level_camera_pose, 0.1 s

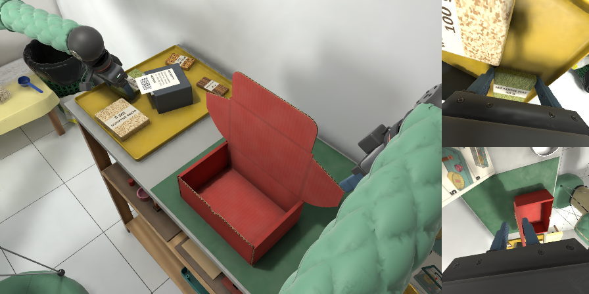R 223 498 343, -24 94 25, -73 0 -69, 30. L -311 731 839, 18 95 24, -80 0 60, 84. Base. Camera 750, 0 77 64, 100 1 0
R556624336476594525427500431030 L422683460518595524420500560084 B500500500

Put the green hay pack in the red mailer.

L422679460518595524420500560074
